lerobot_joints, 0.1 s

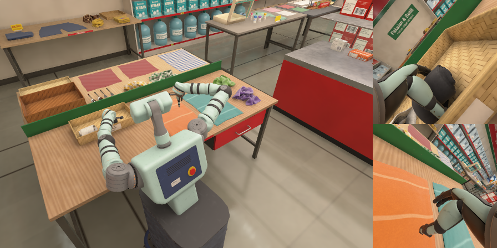R joints 115 103 -95 116 -141 94 -121, 536 -435 902, 0 0 -100, 70 -72 0, 59, tips 13 3 104, 18 75 106, 3 75 106. L joints 99 12 -60 25 62 -50 45, 799 -3 778, 17 -4 -98, -96 19 -18, 81, tips 13 16 100, 18 -94 101, 3 -94 102. Torso joints 111. Base. Camera -509 396 1814, 58 -50 -64, -65 -76 0
{"right_j1.pos": 115.1, "right_j2.pos": 103.3, "right_j3.pos": -95.0, "right_j4.pos": 116.3, "right_j5.pos": -140.8, "right_j6.pos": 94.0, "right_j7.pos": -121.1, "right_grip.pos": 74, "right_thumb_x.pos": 12.5, "right_thumb_y.pos": 3.4, "right_thumb_z.pos": 104.4, "right_index_x.pos": 17.7, "right_index_y.pos": 75.5, "right_index_z.pos": 105.6, "right_middle_x.pos": 3.2, "right_middle_y.pos": 75.3, "right_middle_z.pos": 105.6, "left_j1.pos": 98.7, "left_j2.pos": 11.8, "left_j3.pos": -59.5, "left_j4.pos": 25.5, "left_j5.pos": 61.9, "left_j6.pos": -49.6, "left_j7.pos": 44.9, "left_grip.pos": 100, "left_thumb_x.pos": 12.8, "left_thumb_y.pos": 15.6, "left_thumb_z.pos": 100.5, "left_index_x.pos": 17.8, "left_index_y.pos": -94.3, "left_index_z.pos": 101.5, "left_middle_x.pos": 3.4, "left_middle_y.pos": -94.4, "left_middle_z.pos": 102.3, "t1.pos": 111.0, "forward.pos": 0.0, "left.pos": 0.0, "turn_left.pos": 0.0}

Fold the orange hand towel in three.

{"right_j1.pos": 115.1, "right_j2.pos": 103.3, "right_j3.pos": -95.0, "right_j4.pos": 116.3, "right_j5.pos": -140.8, "right_j6.pos": 94.0, "right_j7.pos": -121.1, "right_grip.pos": 74, "right_thumb_x.pos": 12.6, "right_thumb_y.pos": 3.1, "right_thumb_z.pos": 104.4, "right_index_x.pos": 17.7, "right_index_y.pos": 75.7, "right_index_z.pos": 105.6, "right_middle_x.pos": 3.3, "right_middle_y.pos": 75.5, "right_middle_z.pos": 105.6, "left_j1.pos": 98.7, "left_j2.pos": 12.6, "left_j3.pos": -59.6, "left_j4.pos": 27.0, "left_j5.pos": 61.6, "left_j6.pos": -50.4, "left_j7.pos": 46.0, "left_grip.pos": 100, "left_thumb_x.pos": 12.4, "left_thumb_y.pos": 15.7, "left_thumb_z.pos": 100.6, "left_index_x.pos": 17.7, "left_index_y.pos": -94.1, "left_index_z.pos": 101.8, "left_middle_x.pos": 3.5, "left_middle_y.pos": -94.3, "left_middle_z.pos": 102.3, "t1.pos": 111.0, "forward.pos": 0.0, "left.pos": -0.2, "turn_left.pos": 0.0}
